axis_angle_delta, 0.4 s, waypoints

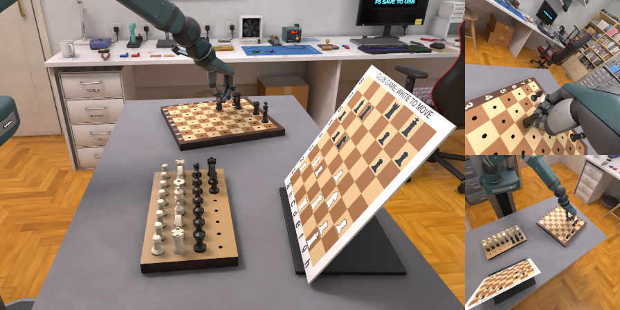R 627 411 913, 0 0 -100, 82 57 0, 0, tips 15 41 124, 24 58 125, 7 52 125. Camera 675 -660 1274, -1 89 -46, 100 1 0

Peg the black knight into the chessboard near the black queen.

position: 0.0 0.0 -0.3; rotation: 0.56 0.60 0.58 0.2; thumb: 0.5 1.5 -0.6; index: -0.3 -1.2 -0.5; middle: 0.0 -0.1 0.0
